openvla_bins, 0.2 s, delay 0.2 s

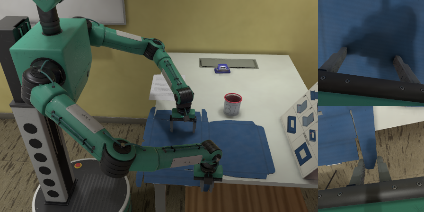R 196 341 1260, 3 81 58, 99 3 -10, 25. L 121 121 1551, 2 81 59, -100 -4 9, 100. Base. Camera 1030, -2 -81 -59

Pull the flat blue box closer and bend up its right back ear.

116 126 131 128 128 127 50 116 126 132 128 128 128 232 128 128 128
